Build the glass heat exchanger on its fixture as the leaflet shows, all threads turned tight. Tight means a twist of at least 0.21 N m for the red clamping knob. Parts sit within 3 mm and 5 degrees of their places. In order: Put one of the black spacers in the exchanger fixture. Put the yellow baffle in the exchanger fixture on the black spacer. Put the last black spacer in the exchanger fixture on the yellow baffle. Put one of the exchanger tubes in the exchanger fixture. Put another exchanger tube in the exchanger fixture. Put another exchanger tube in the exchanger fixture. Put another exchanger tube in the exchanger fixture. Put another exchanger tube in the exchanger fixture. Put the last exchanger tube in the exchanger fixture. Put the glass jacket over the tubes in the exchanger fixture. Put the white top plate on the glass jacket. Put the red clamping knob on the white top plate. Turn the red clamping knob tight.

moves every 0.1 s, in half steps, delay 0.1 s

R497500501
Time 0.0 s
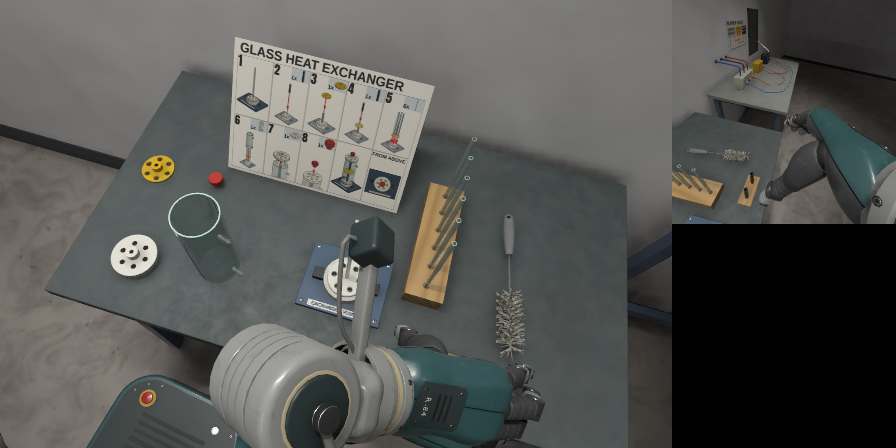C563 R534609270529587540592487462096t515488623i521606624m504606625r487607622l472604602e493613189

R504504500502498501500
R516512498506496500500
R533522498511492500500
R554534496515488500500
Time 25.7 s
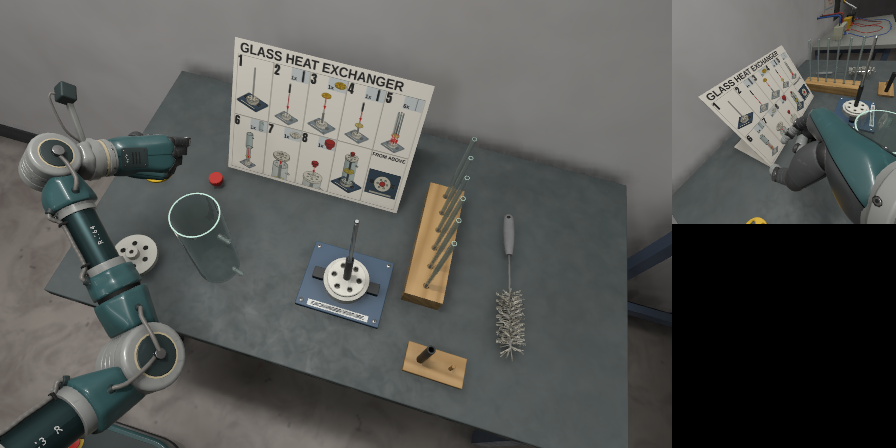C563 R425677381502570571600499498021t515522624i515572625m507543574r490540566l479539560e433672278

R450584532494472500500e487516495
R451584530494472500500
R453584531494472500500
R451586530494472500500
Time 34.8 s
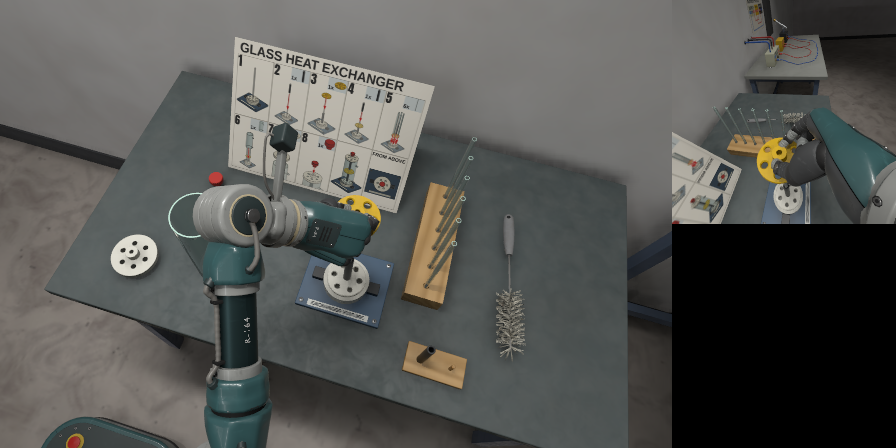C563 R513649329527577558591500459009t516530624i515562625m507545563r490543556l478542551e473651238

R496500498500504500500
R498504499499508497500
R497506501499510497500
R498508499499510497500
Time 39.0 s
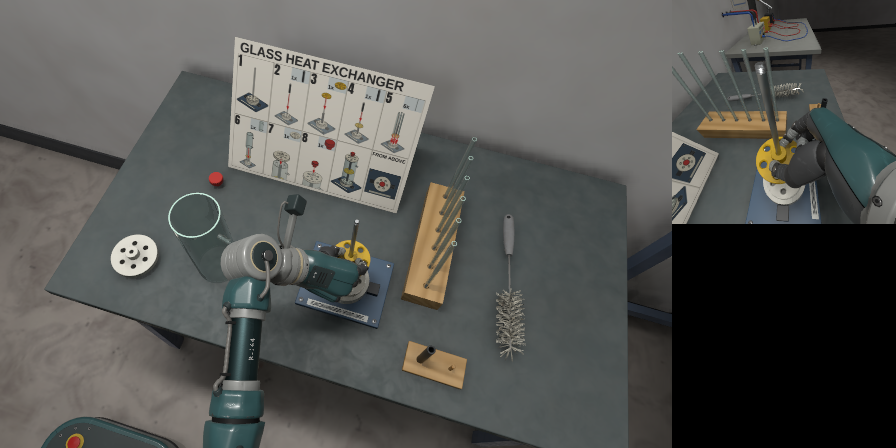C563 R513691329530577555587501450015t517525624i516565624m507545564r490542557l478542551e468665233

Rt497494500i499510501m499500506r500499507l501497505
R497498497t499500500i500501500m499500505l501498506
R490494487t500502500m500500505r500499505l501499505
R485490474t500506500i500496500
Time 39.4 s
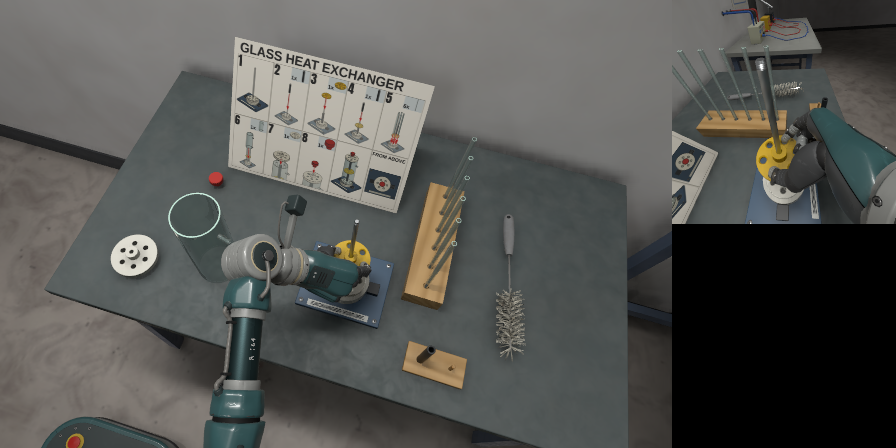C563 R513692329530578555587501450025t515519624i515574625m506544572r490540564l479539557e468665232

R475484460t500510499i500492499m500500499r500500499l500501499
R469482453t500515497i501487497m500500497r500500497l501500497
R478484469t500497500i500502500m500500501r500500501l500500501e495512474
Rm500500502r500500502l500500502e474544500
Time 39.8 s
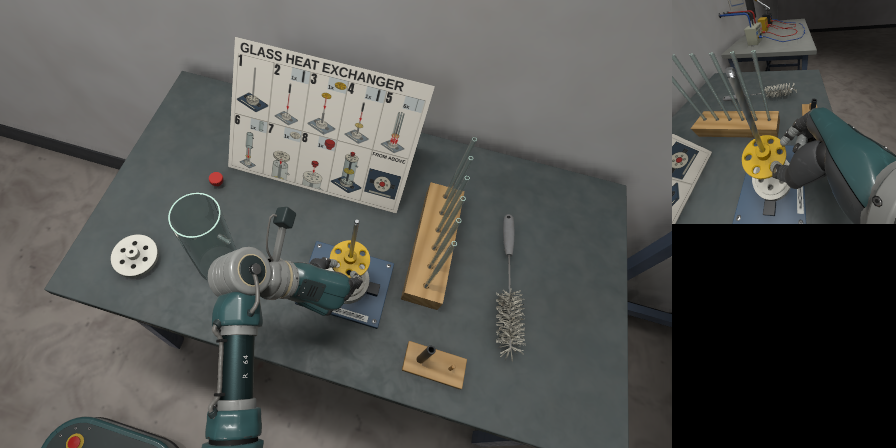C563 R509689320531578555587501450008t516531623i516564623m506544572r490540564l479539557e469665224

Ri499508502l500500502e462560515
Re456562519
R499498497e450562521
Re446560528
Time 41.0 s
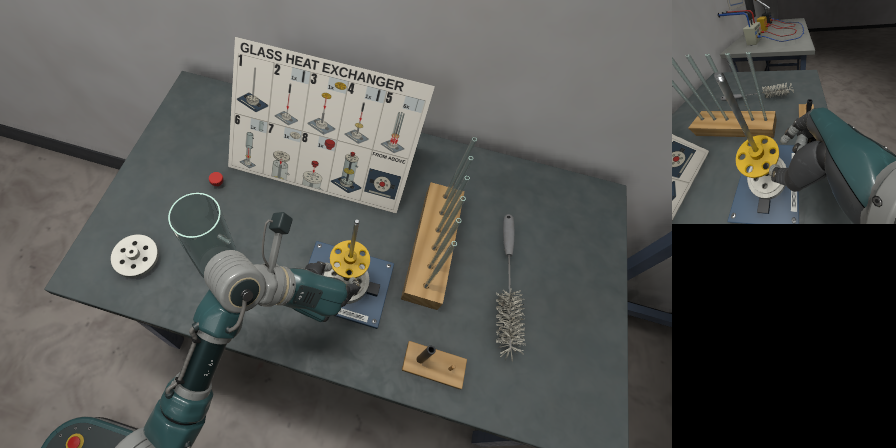C563 R508689320529578556587502451022t515521624i515573625m506544574r490540566l479539559e431695247

R482478475e454510529
R465454453t500507499i500492498m500500498r500500498l500500499
R454438438t500499500i500499500m500500501r499500500l500500501
R453434435501500498500t500504499i500495499m499500500r500500499l501500500
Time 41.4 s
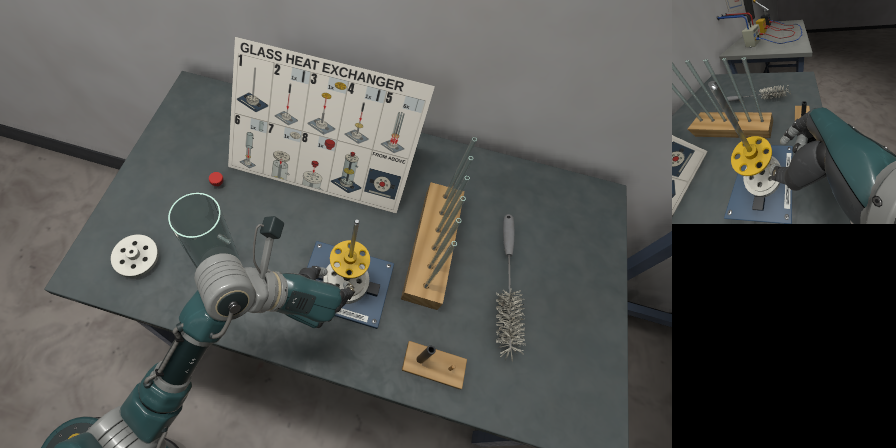C563 R504682314530577556587501451015t515525624i515567625m507544573r490540565l479539559e424698249

R460442438502500496500t500499501i500503501m500500501r500500501l500500501
R470456442t500503500i500498500l500500499e507506477
R487474443501498498500t500498501i500503501l500500501e503508476
R506490442503498499500l501500500e494510478
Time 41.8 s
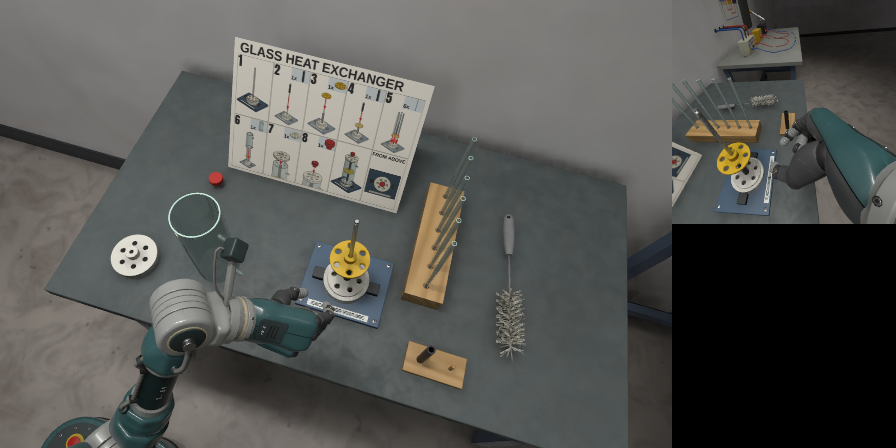C563 R497671300532576556587500451015t515526624i515568625m506543574r490540566l478539559e424699244

R524514441503498497500
R541530441503498497500
R553542439505500498500
R561550441506500496500
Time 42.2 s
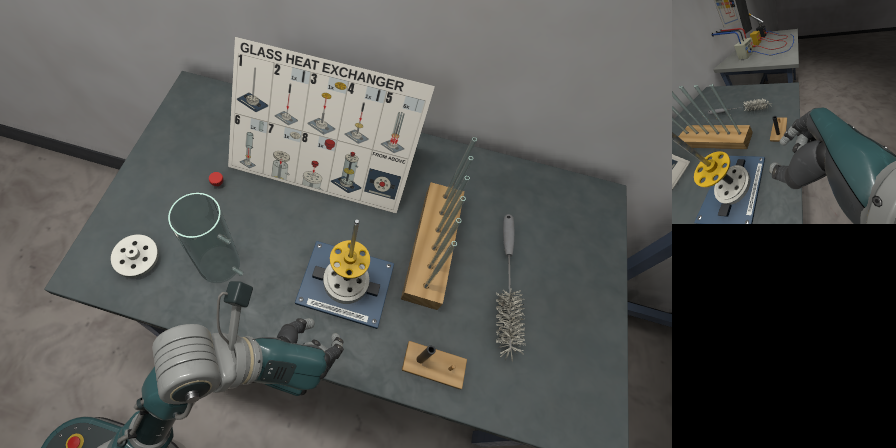C563 R504675288532574559588500453018t515524624i515570626m507543574r490540566l479539560e422702235

R565556451506498496500
R570556461507498494500e504504454
R573556476509498495500e512500466
R575558490509498495500e518496482
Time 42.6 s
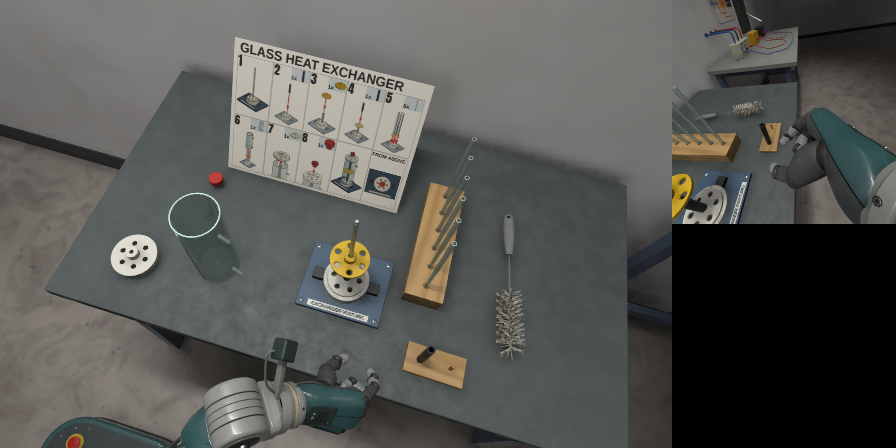C563 R519688278533570563589500454018t515524624i515570626m507543574r490540566l479539560e423704226

R578560504509498495500e525492493
R580558511509498495500
R573552512509498495500
R562544512507498494500
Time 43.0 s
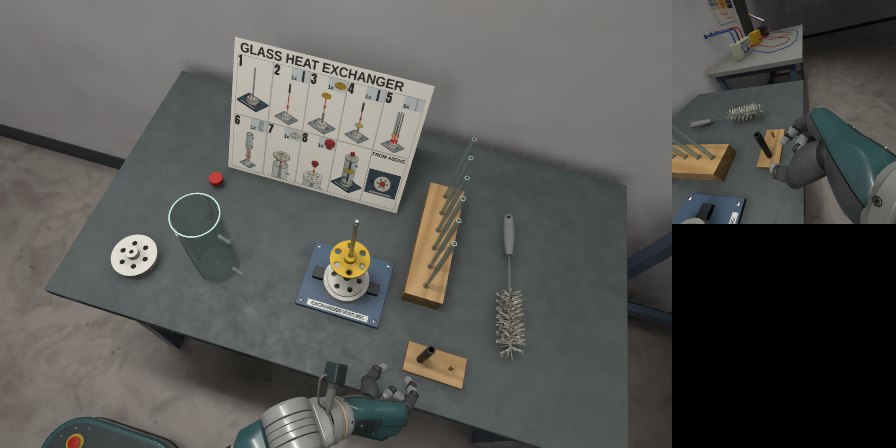C563 R537701279533565568590501456018t515524624i515570626m507543574r490540566l479539560e429701225

R546532510506500496500
R529522508503500497500
R513510505
hold
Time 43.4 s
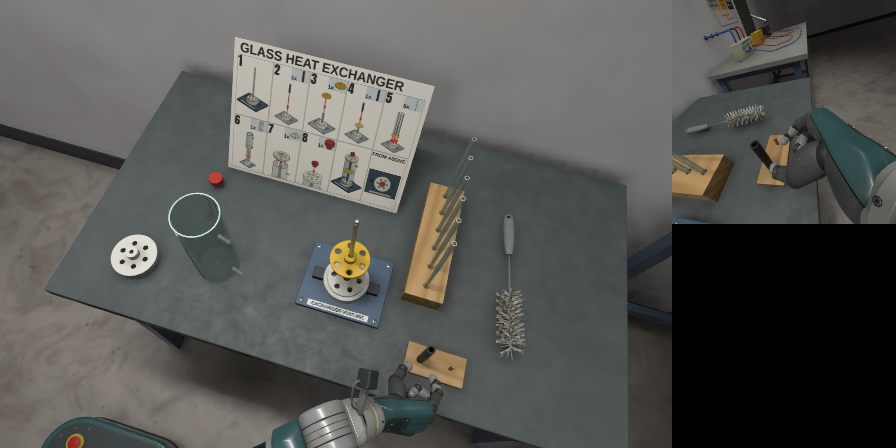C563 R546708281534562571590500456018t515524624i515570626m507543574r490540566l479539560e433699226

hold
hold
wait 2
R497498501
hold
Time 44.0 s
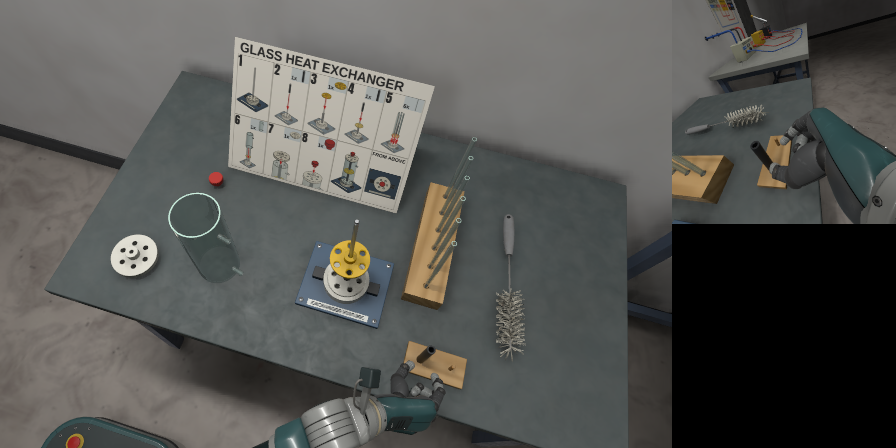C563 R546708282534562571590500456018t515524624i515570626m507543574r490540566l479539560e433699227

hold
hold
R501498509
R504500521
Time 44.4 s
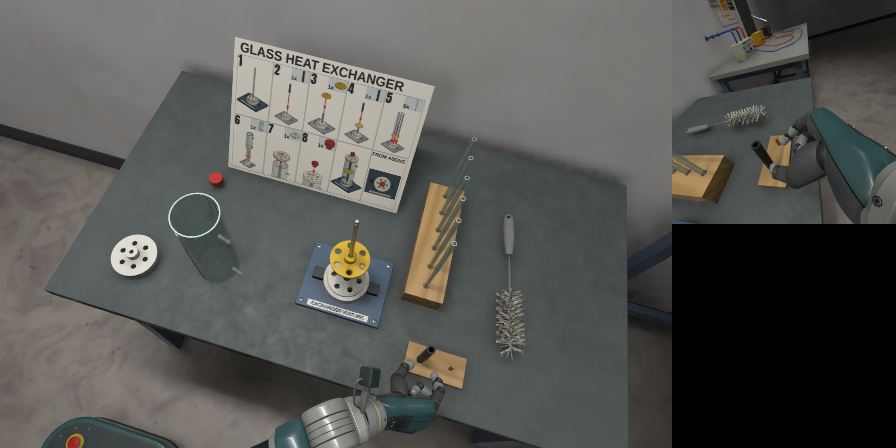C563 R547708283534562571590500456018t515524624i515570626m507543574r490540566l479539560e433699227

R508502527
R508504527
R508504523
R508502518
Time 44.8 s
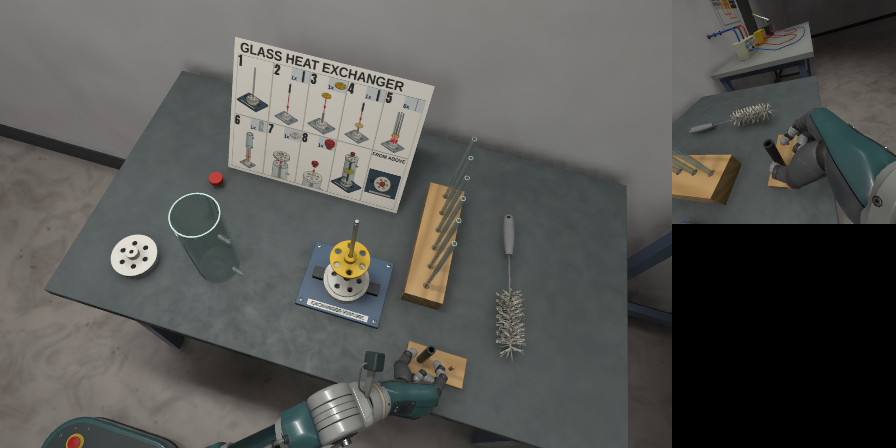C563 R549709289534562571590500456018t515524624i515570626m507543574r490540566l479539560e435697232

R504500510
hold
hold
Rt500503500i500496500
Rt500506500i500494500
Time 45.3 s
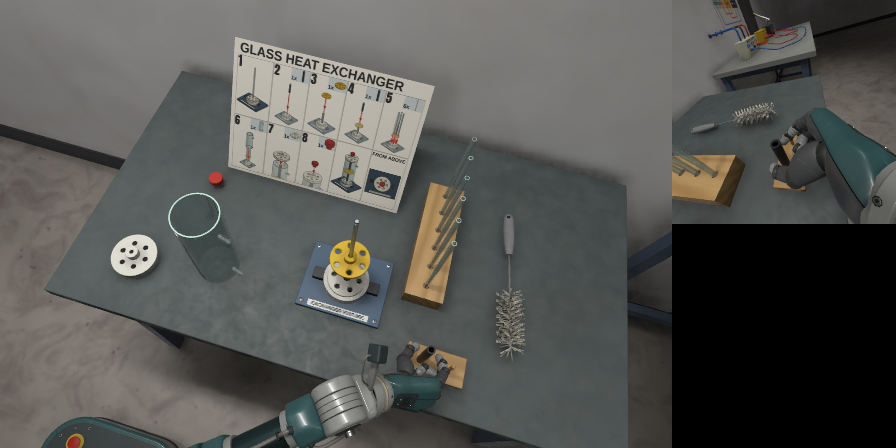C563 R549709290534562571590500456018t515524624i515570626m507543574r490540566l479539560e435697234

Ri500493500
Rt500505500i500493500
Rt500504500i501493500
Rt500504500i501493500
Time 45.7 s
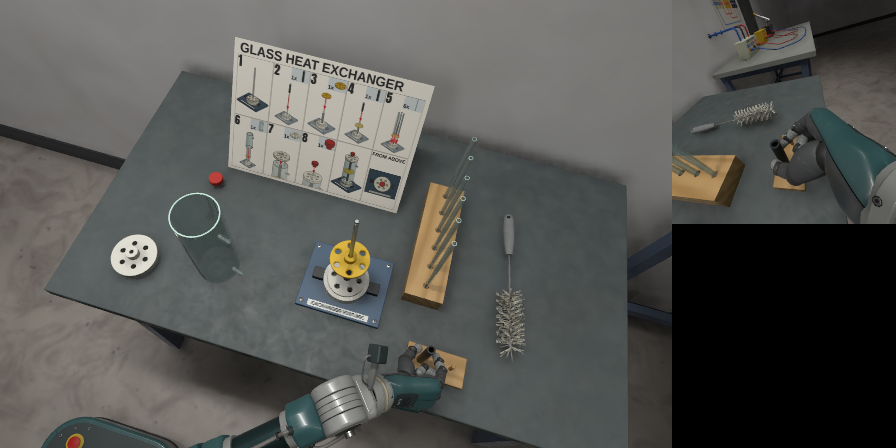C563 R550709290534562571590500456007t515530625i516561626m507543574r490540566l479539560e435697234

Rt500505500i501493500
Rt500504499i500495498
Rt500509497i501490496m500500498r500500498l500500498
Rt501513495i502486494m500500497r500500497
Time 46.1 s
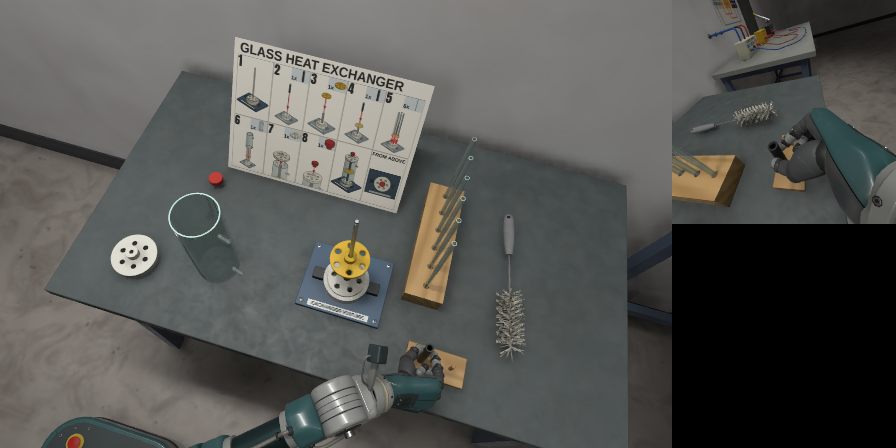C563 R549709290534562571590500456004t515531625i516558626m507543574r490540566l479539559e435697234

Ri502487495m500500497l500500497
Rt502514496i503486495m500500497r500500497
Ri502486495m500500497r500500497l501501497
Rm500500497r500500497
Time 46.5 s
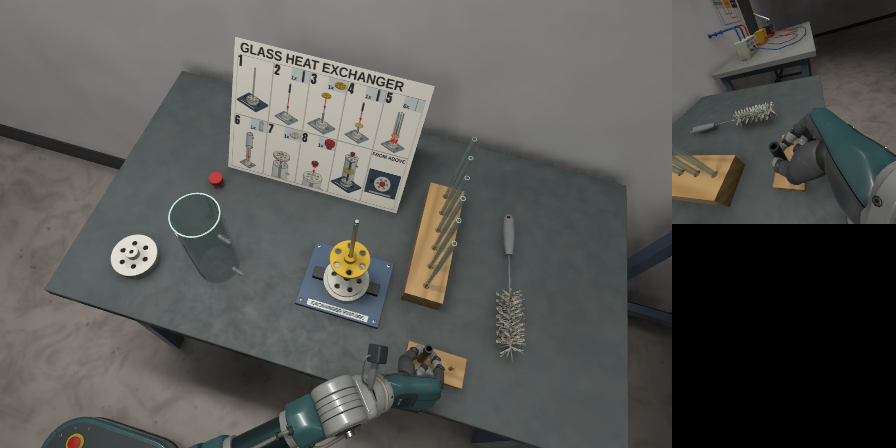C563 R549709290534562571590500456003t515532624i517557626m507544570r490540562l479539556e435697234

hold
Rm500500497r500501497l500500498
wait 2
Rm500500497r500501498l500501498
hold
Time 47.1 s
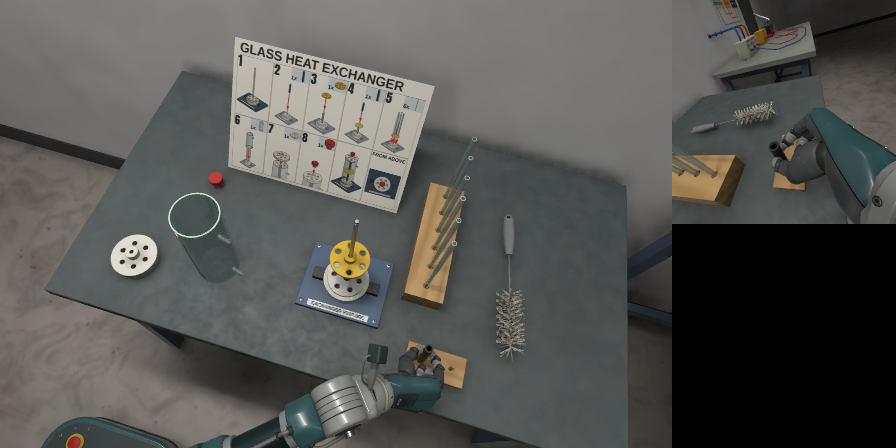C563 R549709290534562571590500456003t515533624i516557626m507544565r490541558l479540552e435697234

hold
R497484497m500501499r499501499l500501499
R497468497
R498446499
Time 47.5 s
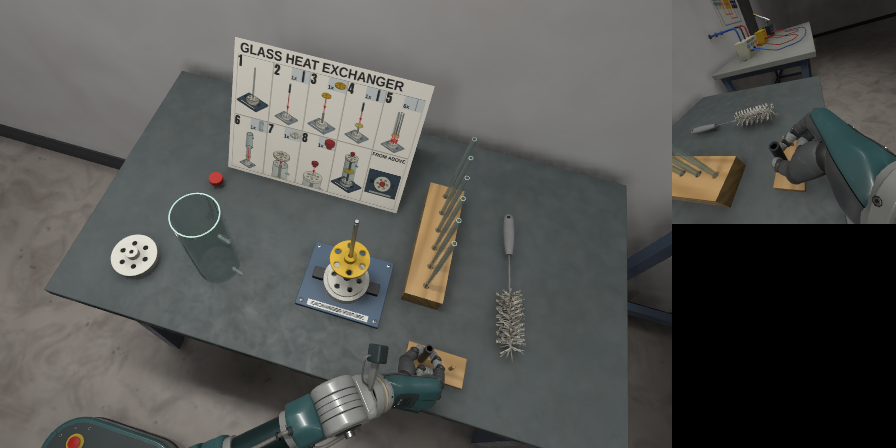C563 R549706290534562571590500456003t515533624i516557626m507545563r490542556l478542551e436697234

R498430499e522488500
R497424497e524486499
R495428491e522486500
R492436477e516490492
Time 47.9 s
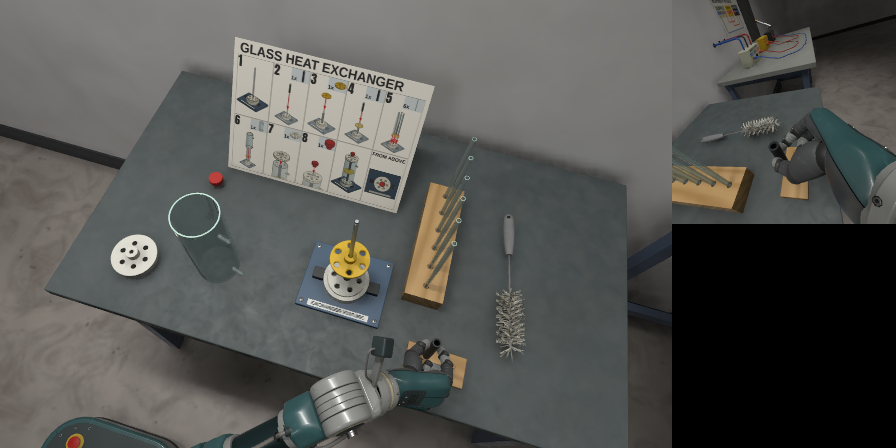C563 R549691289535562571590500456004t515533624i516557626m507545563r490542556l478542551e440694234

R486446460e511496479
R484444439e509500467
R480436427e511498461
R478432422e514496460
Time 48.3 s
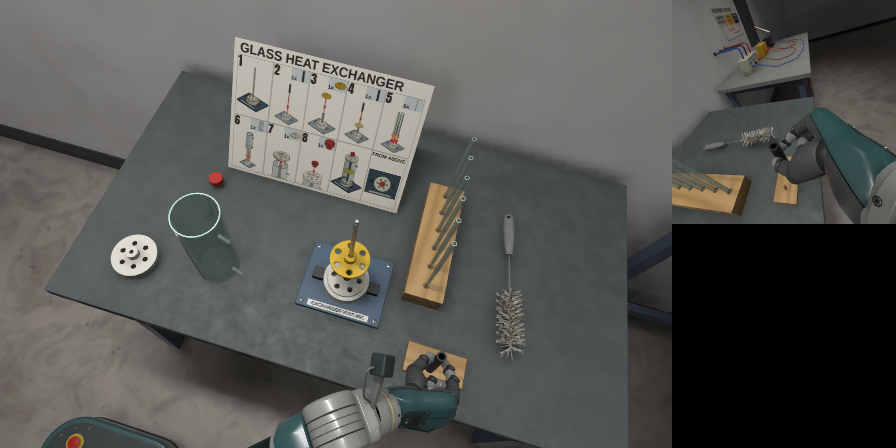C563 R547679277535562571590500456004t515533624i516557626m507545563r490542556l478542551e441694228

R478432422e516492461
R479430424e519488464
R478428431e524484469
R477426445e529480477
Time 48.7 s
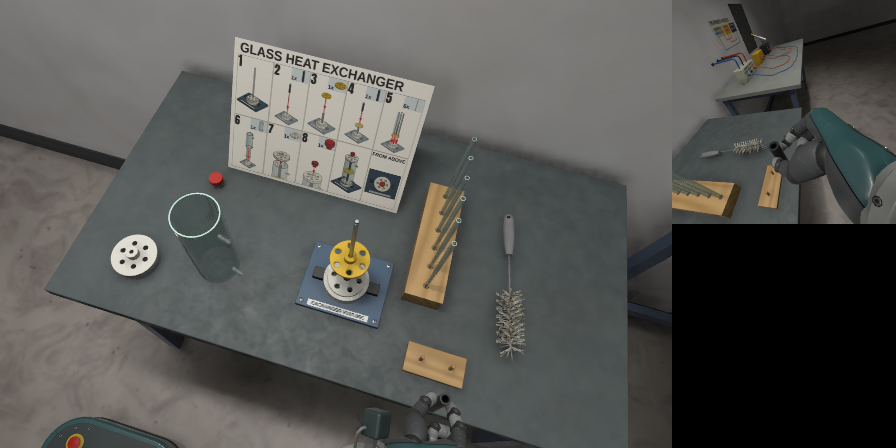C563 R542664261535562571590500456004t515533624i516557626m507545563r490542556l478542551e445692220

R476422464e533474488
R475416492e539466499
R473412513e545458505
R473408530e549452511
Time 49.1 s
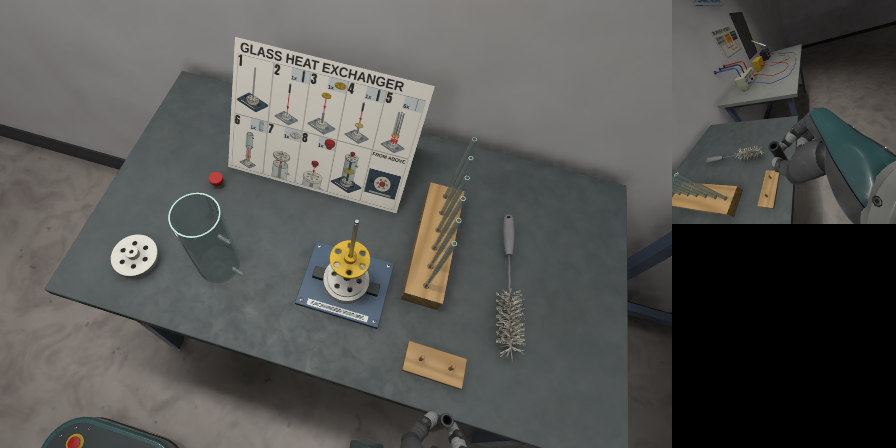C563 R537646258534562571590500456004t515533624i516557626m507545563r490542556l478542551e453685219

R473406539e552444515
R473406541e552438515
R472410543502500501500e548436515
R471422549e542438515
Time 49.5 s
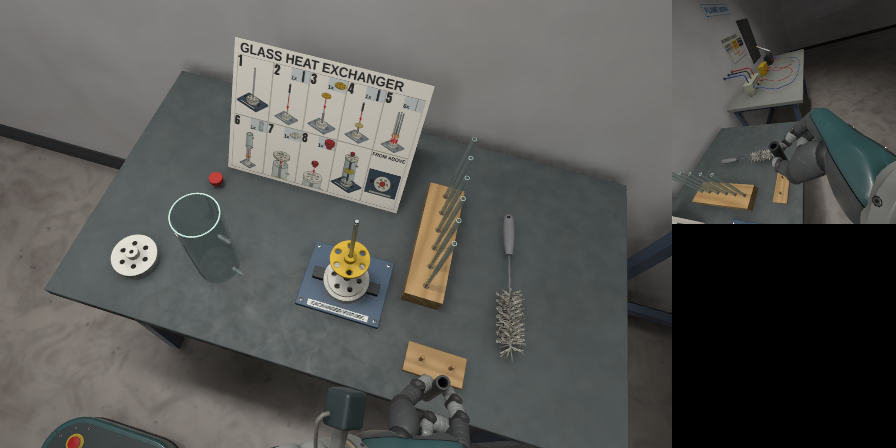C563 R532626267535562571590500456004t515533624i516557626m507545563r490542556l478542551e465672223

R471436555
R471458566
R471482577
R472504586
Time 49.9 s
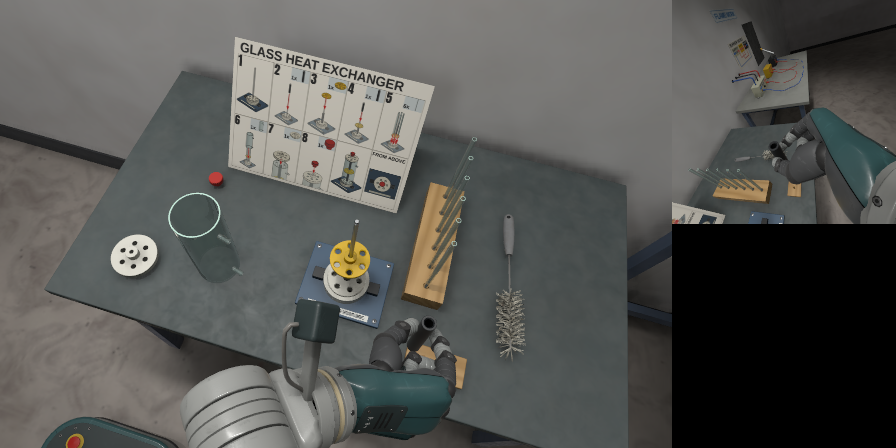C563 R526617282535562570590500456004t515533624i516557626m507545563r490542556l478542551e470662228

R471520592
R472528595
R472528595
R470528594e486506544
